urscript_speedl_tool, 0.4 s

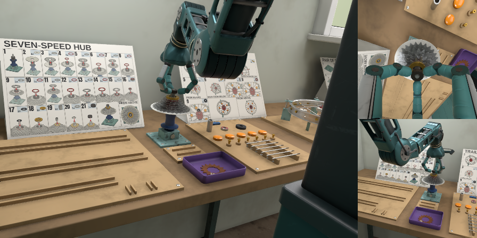R 6 220 899, 0 100 0, 36 0 -93, 27, tips 0 -22 135, 19 11 136, -18 11 135. Base. Camera 367, 4 32 95, 99 -11 0

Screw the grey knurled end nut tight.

speedl(in_tool([0.000, 0.000, 0.003, 0.00, 0.00, -0.30]), a=5)
rq_move(204)
set_thumb([0.000, -0.004, 0.003])
set_index([0.004, 0.003, 0.003])
set_middle([-0.003, 0.004, 0.003])
set_base([0.000, 0.000, 0.000])
